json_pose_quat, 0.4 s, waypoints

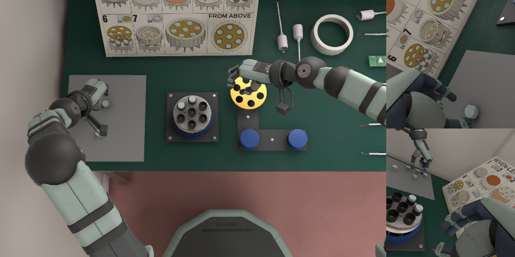R 534 20 131, -16 33 -93, 56 81 19, 17, tips 12 25 104, 20 55 105, 5 55 105, -9 34 55. L 529 376 46, -1 0 -100, -94 35 1, 17, tips 12 -18 104, 13 -61 105, 5 -36 62, -8 -34 55. Base. Camera 202 140 1106, 23 -1 -97, -1 -100 1
{"right": {"position": [0.534, 0.020, 0.131], "rotation": [0.124, -0.277, -0.943, -0.137], "gripper": 0.017, "thumb": [0.012, 0.025, 0.104], "index": [0.020, 0.055, 0.105], "middle": [0.005, 0.055, 0.105], "ring": [-0.009, 0.034, 0.055]}, "left": {"position": [0.529, 0.376, 0.046], "rotation": [0.002, 0.571, -0.821, -0.003], "gripper": 0.017, "thumb": [0.012, -0.018, 0.104], "index": [0.013, -0.061, 0.105], "middle": [0.005, -0.036, 0.062], "ring": [-0.008, -0.034, 0.055]}, "base": [0.000, 0.000, 0.000]}

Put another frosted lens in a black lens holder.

{"right": {"gripper": 0.018, "thumb": [0.012, 0.024, 0.104], "middle": [0.005, 0.054, 0.105]}, "left": {"position": [0.529, 0.374, 0.034], "rotation": [0.003, 0.570, -0.822, -0.003], "thumb": [0.012, -0.019, 0.104], "index": [0.013, -0.060, 0.105], "middle": [0.005, -0.037, 0.062]}}
